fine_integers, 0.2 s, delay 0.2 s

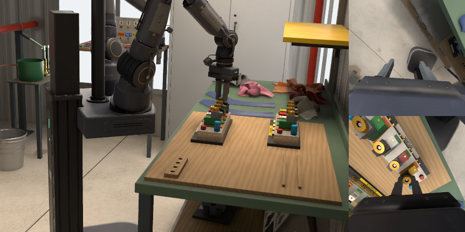R 388 -254 128, 0 1 -100, -40 92 1, 22. L 336 360 168, 0 0 -100, 18 -98 0, 70. Base. Camera -491 -1883 562, 37 89 -27, 93 -38 4
38757,-25378,12811,6400,-30739,-109,2235,33628,35991,16802,-31255,-2830,48,6982,0,0,0

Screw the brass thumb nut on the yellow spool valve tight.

38779,-25431,12757,6411,-30724,-91,3235,33622,35967,16815,-31249,-2830,33,6982,5,-5,-5
